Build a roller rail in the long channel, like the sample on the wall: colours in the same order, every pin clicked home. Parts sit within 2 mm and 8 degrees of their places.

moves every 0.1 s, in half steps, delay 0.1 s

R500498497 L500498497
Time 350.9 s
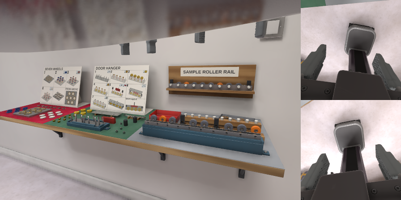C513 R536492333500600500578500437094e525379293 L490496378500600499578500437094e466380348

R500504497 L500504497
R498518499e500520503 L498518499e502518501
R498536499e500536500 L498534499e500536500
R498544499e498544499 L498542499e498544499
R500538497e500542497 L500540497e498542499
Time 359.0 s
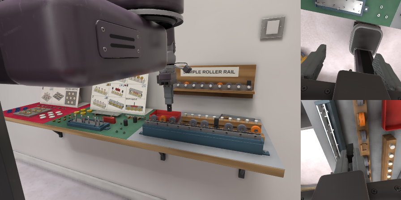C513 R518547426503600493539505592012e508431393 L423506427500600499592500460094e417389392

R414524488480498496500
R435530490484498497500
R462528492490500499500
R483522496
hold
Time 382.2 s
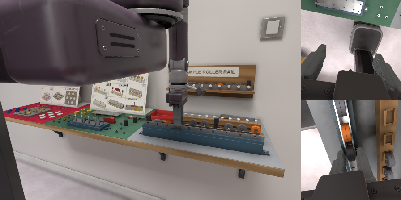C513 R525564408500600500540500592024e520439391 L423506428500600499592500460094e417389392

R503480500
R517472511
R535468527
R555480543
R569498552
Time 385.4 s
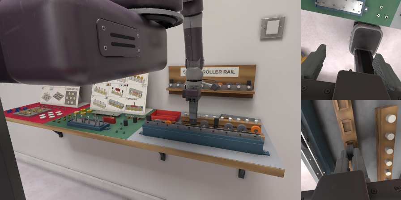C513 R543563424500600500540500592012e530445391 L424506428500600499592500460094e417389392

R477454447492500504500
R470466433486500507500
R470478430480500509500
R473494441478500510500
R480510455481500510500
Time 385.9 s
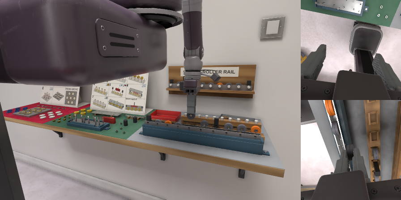C513 R538553411497600492540509591012e528433387 L423506427500600499592500460094e417389392

R489516475486500507500
R496516489492500504500
R498508496
R498502496
hold
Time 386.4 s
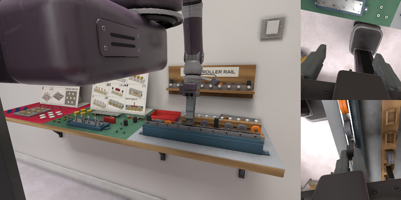C513 R535556405491598481539521590012e529437388 L424506428500600499592500460094e417389392

hold
R500502500
R502504501
R502506501
R500506503
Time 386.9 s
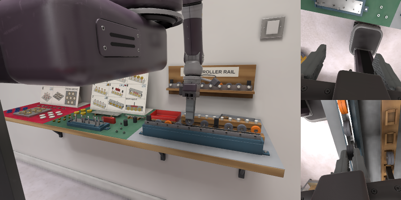C513 R536557405491598481539521590012e529438389 L424506428500600499592500460094e417389392

R500506500505500497500
R500506497511500493500
R498508496516500493500
R497512495519500493500
R498516493519500493500
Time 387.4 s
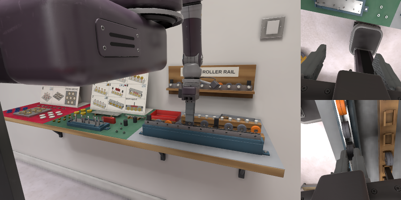C513 R535560405496599490540511591012e529438388 L423506427500600499592500460094e417389392

R498516493518500491500
R498512496
R498508499504500498500
R498504499
hold
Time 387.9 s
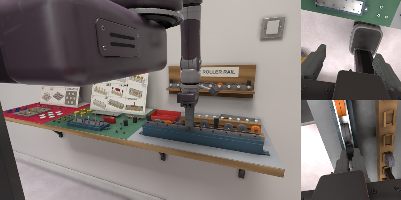C513 R535563404500600500540500592012e528438387 L424506428500600499592500460094e417389392

R500500497
hold
R500500497500500500512
hold
R501498498
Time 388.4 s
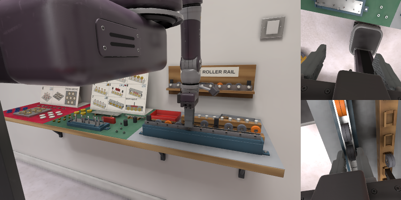C513 R535563404500600500540500592024e528439387 L423506428500600499592500460094e417389392

R500488500
R503480503
R520472514
R539470528
R559480542
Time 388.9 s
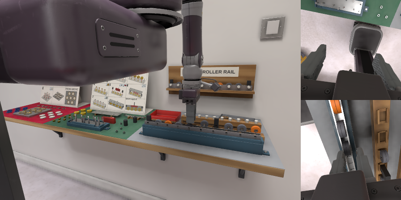C513 R538559406500600500540500592024e529436386 L423506428500600499592500460094e417389392

R570494551
R567510548
R552522538
R529526522
R512520507
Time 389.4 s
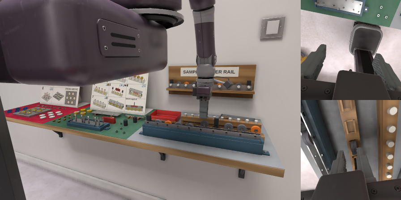C513 R553561418499600499540501592024e536443387 L424506428500600499592500460094e417389392

R501510498
R498502499
R498500499501500498500
hold
hold
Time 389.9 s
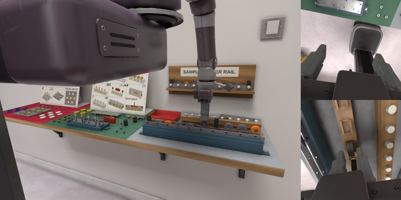C513 R554563419500600500540500592024e537446387 L424506427500600499592500460094e417389392

R498506499
R498512499
R500512497
R500510497
R498506499
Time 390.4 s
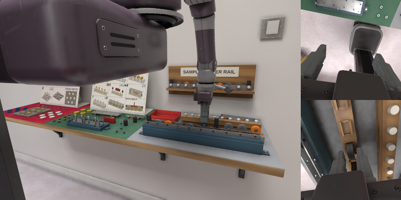C513 R554565419500600500540500592024e537448387 L424506428500600499592500460094e417389392

R498502499
hold
R500498497500500500476
hold
hold
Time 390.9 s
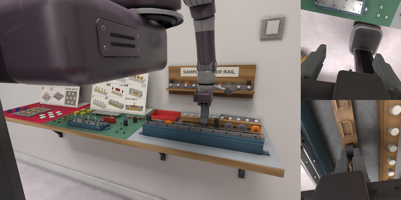C513 R554567419500600500540500592012e537449387 L424506428500600499592500460094e417389392

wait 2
R498492499
R498482499
R498468496
R495456491
R486450470496500502500
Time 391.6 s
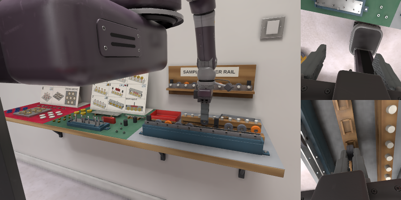C513 R554563419500600500540500592012e537446387 L424506428500600499592500460094e417389392

R475454448492500504500
R469464435486500507500
R467478433480500509500
R472494443478500510500
R479510456480500509500
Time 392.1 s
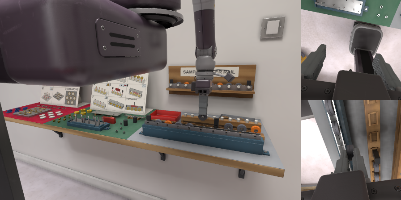C513 R548553406497600492540509591012e535434383 L423506427500600499592500460094e417389392

R488516474486500507500
R495516488
R498508496497500500500
hold
hold
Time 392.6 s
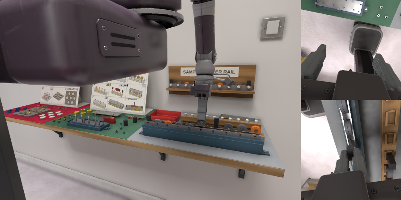C513 R546556400492598481539521590012e536437385 L424506428500600499592500460094e417389392

hold
R500502500
R500504500
R500506503
R500506503
R500506500506500499500
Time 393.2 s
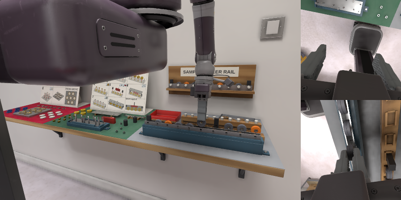C513 R546557401492598481539521590012e536438385 L424506428500600499592500460094e417389392

R500506497511500496500
R499508494516500493500
R498512493519500490500
R497516495519500490500
R497516495518500491500
